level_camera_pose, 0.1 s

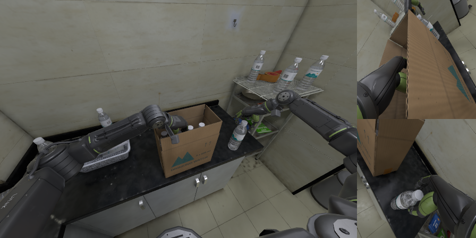R 365 457 479, 1 100 -2, -77 2 63, 52, tips 15 13 124, 24 80 125, 6 81 125, -10 40 66, -21 40 59. L 1 443 395, -5 98 19, -81 7 -58, 20, tips 15 -29 124, 24 -63 125, 6 -65 125, -10 -43 56, -22 -42 51. Base. Head -12 41. Camera 1443, 0 65 76, 100 0 0
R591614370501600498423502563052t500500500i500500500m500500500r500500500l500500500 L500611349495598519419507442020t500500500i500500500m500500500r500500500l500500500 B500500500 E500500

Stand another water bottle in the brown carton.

Rt500500499 L500612350495598519419507442005t502479493i498509497m500514493l501500501
